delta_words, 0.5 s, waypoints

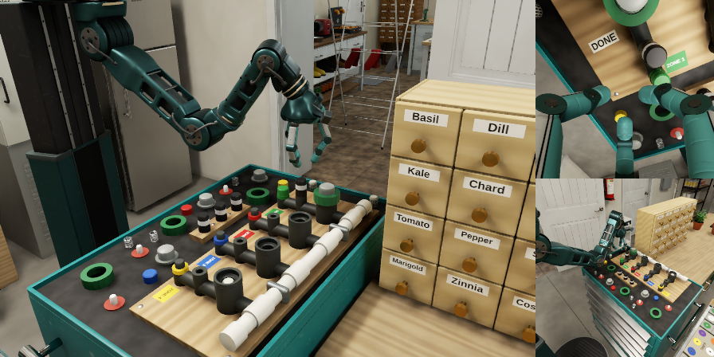R 68 390 941, 0 100 -1, -100 0 2, 36, tips 0 -26 152, 23 13 152, -23 13 152. Base. Camera 504, -2 42 91, 100 4 0

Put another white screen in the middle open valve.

R right 30 down 66 away 75 ccw 12 open 1t500500500i500500500m500500500 B500500499
